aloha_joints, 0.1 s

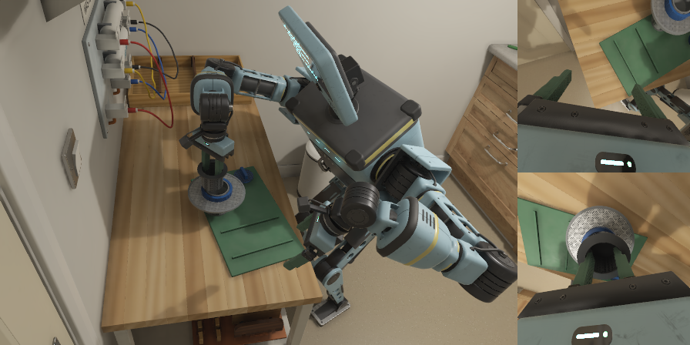R joints 144 18 -85 83 -75 102 45, 542 -60 965, 2 -1 -100, 37 -93 1, 36. L joints 149 71 -86 117 -71 79 0, 487 279 982, 32 -38 -87, -76 -65 0, 110. Torso joints 262. Base. Camera 905 688 1701, -43 -61 -66, -86 51 9
[2.601, 1.243, -1.507, 2.044, -1.236, 1.381, 0.002, 1.00, 2.505, 0.306, -1.481, 1.440, -1.313, 1.785, 0.793, 0.32, 0.262, 0.000, 0.000, 0.000]

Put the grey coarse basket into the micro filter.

[2.601, 1.243, -1.507, 2.044, -1.236, 1.381, 0.003, 1.00, 2.502, 0.306, -1.468, 1.486, -1.299, 1.783, 0.790, 0.37, 0.262, 0.000, 0.000, 0.000]
